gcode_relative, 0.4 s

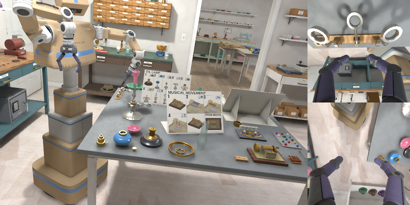R 303 -282 391, 0 0 -100, 86 50 0, 77, tips 0 -47 146, 0 47 147. L 190 442 120, -41 -19 -89, 44 -90 -1, 45, tips 0 31 146, 0 -31 146. Base. Camera 1365 -1264 766, -41 84 -36, 87 48 10

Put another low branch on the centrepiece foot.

T1 G91 G1 X0.5 Y0.4 Z-0.1 A0.0 B0.0 C0.0 S77.9
T2 G91 G1 X-14.0 Y-0.3 Z-34.5 A-1.3 B2.2 C-1.1 S45.4
